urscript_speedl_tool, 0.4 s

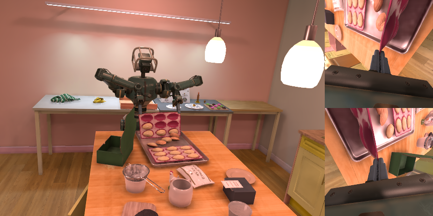R -119 552 1733, 19 78 -59, 22 -62 -75, 1. L 175 548 1822, 18 78 -60, -23 63 74, 2. Base. Camera 730, 2 28 96, 100 -8 0

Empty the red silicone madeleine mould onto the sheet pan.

speedl(in_tool([-0.001, 0.054, -0.076, 0.11, -0.01, -0.01]), a=5) # right
rq_move(255) # right
speedl(in_tool([0.000, -0.054, -0.075, -0.10, 0.01, 0.01]), a=5) # left
rq_move(255) # left
set_base([0.000, 0.000, 0.000])
